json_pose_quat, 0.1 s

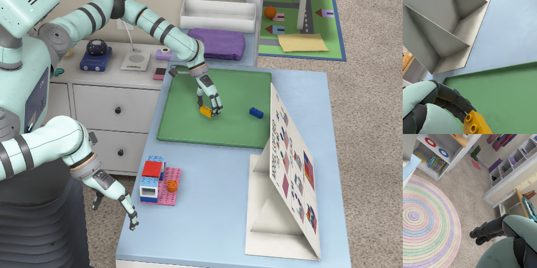R 414 -389 271, 0 0 -100, 93 -38 0, 81, tips 13 -10 103, 18 89 104, 3 90 105. L 543 357 56, 0 0 -100, -78 62 0, 42, tips 13 -11 104, 17 -65 105, 3 -66 105. Base. Camera 680 -1354 1204, -7 81 -59, 99 11 3
{"right": {"position": [0.414, -0.389, 0.271], "rotation": [0.001, -0.830, -0.558, 0.000], "gripper": 0.081, "thumb": [0.013, -0.010, 0.103], "index": [0.018, 0.089, 0.104], "middle": [0.003, 0.090, 0.105]}, "left": {"position": [0.543, 0.357, 0.056], "rotation": [0.003, -0.436, 0.900, 0.001], "gripper": 0.042, "thumb": [0.013, -0.011, 0.104], "index": [0.017, -0.065, 0.105], "middle": [0.003, -0.066, 0.105]}, "base": [0.000, 0.000, 0.000]}

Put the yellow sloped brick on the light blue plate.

{"right": {"position": [0.414, -0.390, 0.271]}, "left": {"position": [0.526, 0.304, 0.092], "rotation": [-0.003, -0.475, 0.880, 0.002], "gripper": 0.027, "thumb": [0.015, -0.038, 0.098], "index": [0.017, -0.048, 0.101], "middle": [0.004, -0.055, 0.103]}}
